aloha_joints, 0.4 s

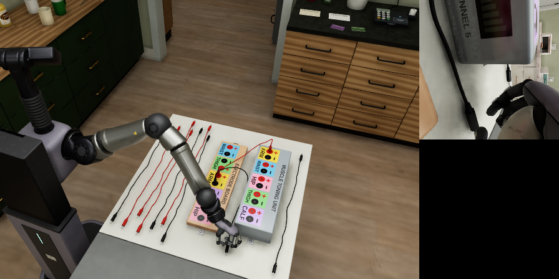R joints 143 53 -84 86 -101 1 99, -2 -719 20, -52 -6 -85, 13 -99 0, 10, tips 14 23 91, 14 55 92, 6 37 63, -8 34 55. Torso joints 668. Base. Camera -641 -885 1185, 67 25 -69, 35 -94 1
[2.494, 0.918, -1.458, 1.504, -1.756, 0.024, 1.723, 0.12, 0.014, 0.023, 0.091, 0.014, 0.055, 0.092, 0.006, 0.037, 0.063, -0.008, 0.034, 0.055, 0.668, 0.000, 0.000, 0.000]

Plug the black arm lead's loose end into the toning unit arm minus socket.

[2.615, 0.963, -1.440, 1.492, -1.844, -0.087, 1.726, 0.13, 0.014, 0.023, 0.091, 0.014, 0.055, 0.092, 0.006, 0.037, 0.063, -0.008, 0.033, 0.055, 0.669, 0.000, 0.000, 0.000]
